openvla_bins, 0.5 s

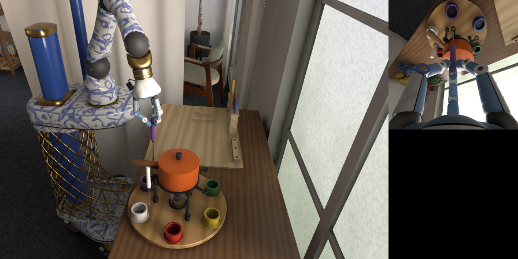R -138 -26 955, 14 91 38, 95 -23 21, 9, tips 0 -14 146, 11 6 147, -10 5 146. Base. Camera 840, 5 -84 -54

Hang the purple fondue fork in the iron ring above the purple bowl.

129 135 132 127 129 127 0 128 128 128 128 128 128 128 128 128 128 128 128
